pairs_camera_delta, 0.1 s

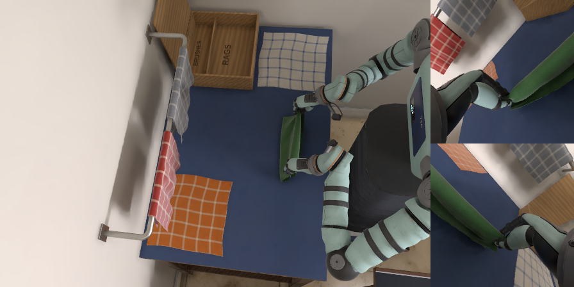R 300 -111 1421, -3 37 93, -99 -16 3, 0, tips 13 37 104, 17 48 106, 3 37 104. L 257 90 1337, -3 36 93, 99 13 -1, 0, tips 13 -30 105, 19 -41 105, 4 -40 105. Base. Camera 1364, -9 -38 -92

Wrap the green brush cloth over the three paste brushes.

R: position x=-4 y=-2 z=-4 rotation rx=+0.1 ry=-0.7 rz=+0.4 thumb thumb_x=+2 thumb_y=+17 thumb_z=-7 index index_x=+0 index_y=-12 index_z=-4 middle middle_x=+1 middle_y=-3 middle_z=-2 | L: position x=-1 y=-1 z=-1 rotation rx=+0.1 ry=-0.3 rz=+0.1 thumb thumb_x=+1 thumb_y=-20 thumb_z=-7 index index_x=-2 index_y=+13 index_z=-6 middle middle_x=-1 middle_y=+4 middle_z=-3 | base forward=+0 left=+0 turn_left=+0.0
